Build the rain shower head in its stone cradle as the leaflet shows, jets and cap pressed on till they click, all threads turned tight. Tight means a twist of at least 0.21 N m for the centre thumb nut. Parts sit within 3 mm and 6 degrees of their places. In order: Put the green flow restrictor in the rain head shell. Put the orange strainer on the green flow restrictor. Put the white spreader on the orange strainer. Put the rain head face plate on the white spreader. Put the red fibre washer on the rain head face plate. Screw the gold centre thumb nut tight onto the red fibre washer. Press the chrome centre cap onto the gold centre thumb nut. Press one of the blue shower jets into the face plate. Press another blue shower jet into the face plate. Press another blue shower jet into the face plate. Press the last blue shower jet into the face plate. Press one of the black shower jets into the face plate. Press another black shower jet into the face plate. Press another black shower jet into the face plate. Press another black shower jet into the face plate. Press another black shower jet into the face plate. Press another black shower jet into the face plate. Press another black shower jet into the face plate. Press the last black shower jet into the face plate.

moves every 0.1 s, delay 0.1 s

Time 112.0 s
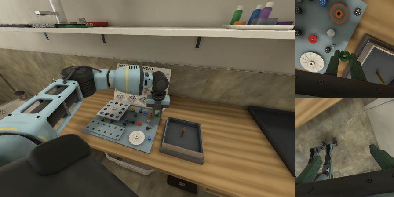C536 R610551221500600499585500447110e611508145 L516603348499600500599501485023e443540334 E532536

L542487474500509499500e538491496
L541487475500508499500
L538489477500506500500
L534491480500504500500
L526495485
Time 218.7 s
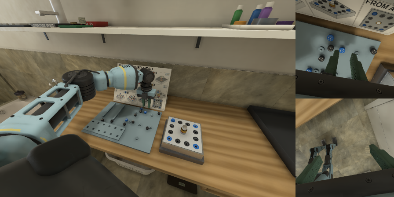C536 R610551221500600499585500447110e611508145 L495611380499600499595500470026e435546334 E532536

L485515513
L493510506
L498503502
hold
hold
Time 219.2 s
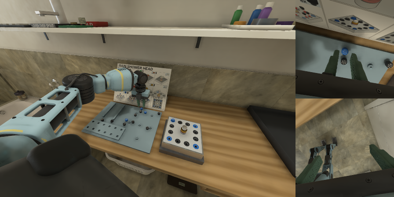C536 R610551221500600499585500447110e611508145 L487617387499600500596501471026e434549334 E532536

L501507500
L501513500
L501515500
L500512500
L500507500
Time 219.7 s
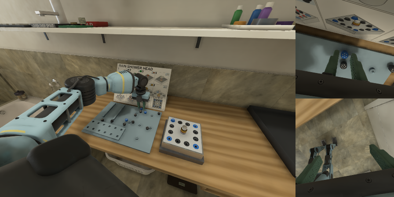C536 R610551221500600499585500447110e611508145 L488622387499600500596501471026e435551334 E532536

L500502500
hold
L500500500500500500474
hold
hold
hold
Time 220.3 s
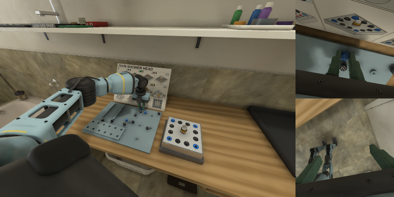C536 R610551221500600499585500447110e611508145 L488623387499600500596501471016e435552334 E532536

hold
hold
L500491500
L500480499
L503473494
L508473485e493484500
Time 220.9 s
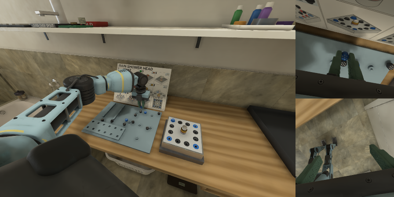C536 R610551221500600499585500447110e611508145 L488616386499600500596501471016e433549334 E532536

L515476473e491484499
L520482463e493488499
L523487458499501500500
L524490456
L524491456499501500500
